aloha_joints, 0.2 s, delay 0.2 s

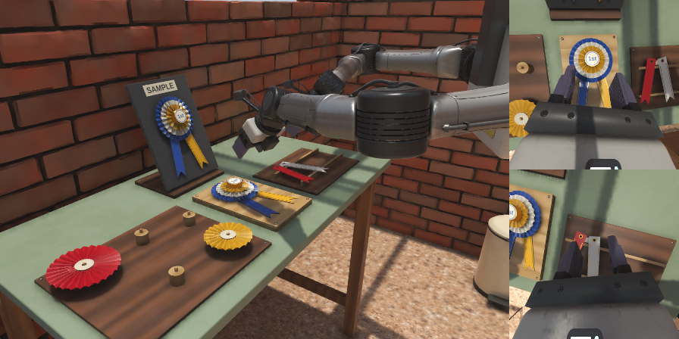R joints 87 40 -97 114 -134 76 83, 568 -152 139, 61 -1 -79, -2 -100 0, 43. L joints 90 36 -98 94 -111 44 30, 652 107 160, 54 -40 -74, -60 -80 0, 56. Torso joints 309. Base. Camera 447 1011 488, 19 -90 -39, -98 -20 -1
[1.564, 0.636, -1.702, 1.640, -1.940, 0.769, 0.532, 0.60, 1.514, 0.703, -1.687, 1.993, -2.332, 1.322, 1.444, 0.46, 0.309, 0.000, 0.000, 0.000]

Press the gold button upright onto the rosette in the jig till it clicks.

done
